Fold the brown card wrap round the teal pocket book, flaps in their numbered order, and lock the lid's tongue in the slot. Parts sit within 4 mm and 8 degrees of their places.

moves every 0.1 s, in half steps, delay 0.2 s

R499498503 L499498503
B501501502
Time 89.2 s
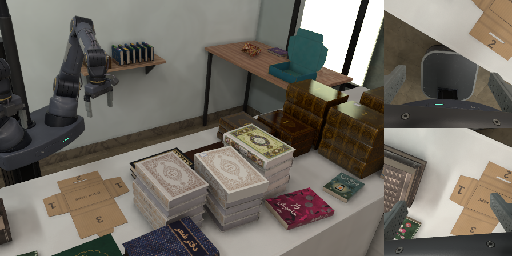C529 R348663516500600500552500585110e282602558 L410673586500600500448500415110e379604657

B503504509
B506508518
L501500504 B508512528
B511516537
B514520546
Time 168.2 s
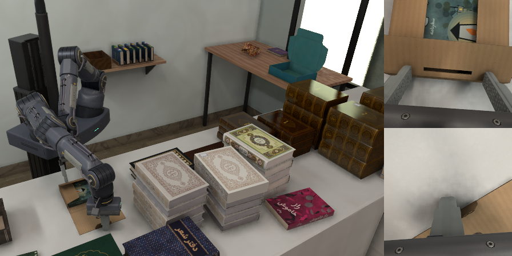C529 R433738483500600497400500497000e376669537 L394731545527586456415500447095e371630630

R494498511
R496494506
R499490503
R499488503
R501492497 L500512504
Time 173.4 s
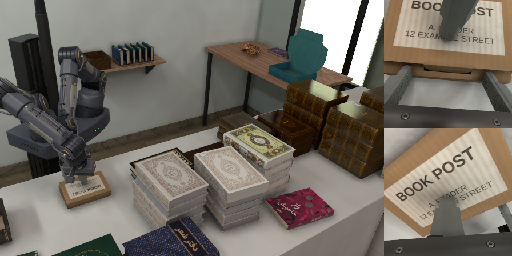C529 R402727535499594534400500497000e338634538 L394731545527586456415500447095e371630630

R498506505 L498508507
R496510506 L499504509
R495512508 L496496512
R495512508 L495488515
R496514506 L494474511
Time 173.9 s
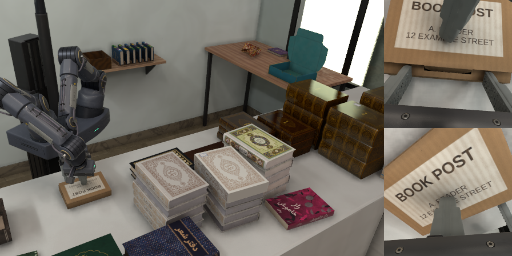C529 R401728535499594534400500497000e338634538 L394731545527586456415500447095e371630630

R497514503 L494470507
R498512501 L495480504
L499492503
hold
hold
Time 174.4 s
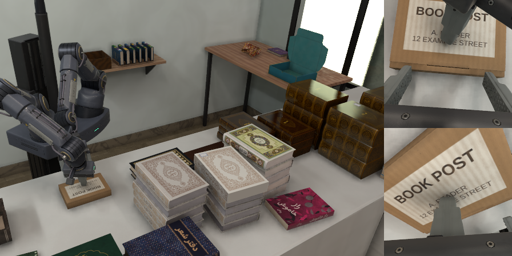C529 R401730536499594534400500497000e338634537 L393726547527586457415500447095e371626633

R502494495 L499482503500500500515
R506474487500500500540 L498466507
R510446475499500498540 L507448512
R507428467499500498540 L516440519
R499426460500500500540 L532442526
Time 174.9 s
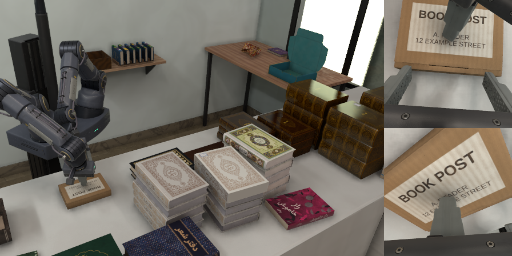C529 R402727534499594534400500497000e338634538 L393722548526586457415500447095e372624635

R492430452500500500540 L543450528
R486434447500500500540 L552458529
R484438448500500500540 L552462529
R485450456500500500540 L544468526
R488464470500500500540 L531478520
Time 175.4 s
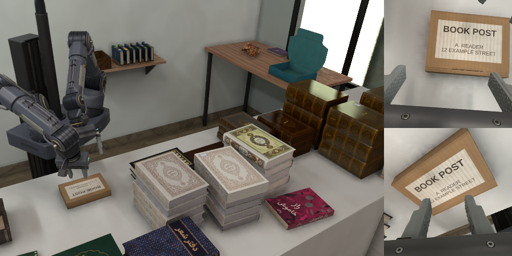C529 R400709521500594534400500498051e337631540 L403709554526586457415500447110e379616643

R494480485498500501538 L517488511
L507496506
R499498503
Re497508493
hold
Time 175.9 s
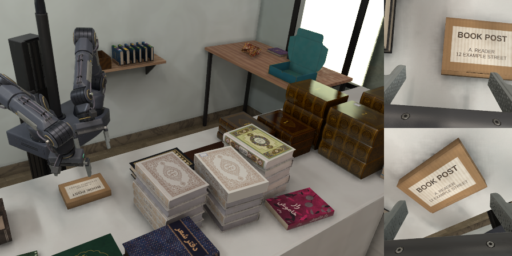C529 R399703515499594534400500497110e337630540 L409705557526586457415500447110e384613648

R499500503
hold
hold
hold
hold
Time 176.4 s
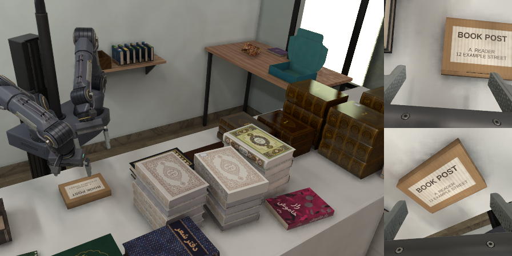C529 R399703515499594534400500498110e336631539 L409705557526586457415500447110e384613648

L499498503
hold
hold
hold
hold
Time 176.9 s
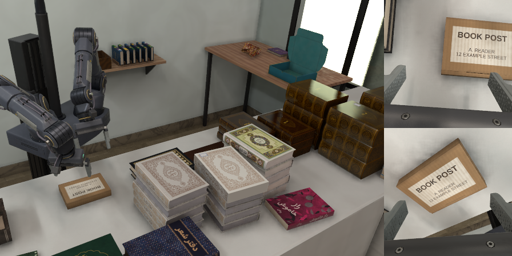C529 R399703515499594533400500497110e336631539 L409705557527586457415500447110e384613648

done
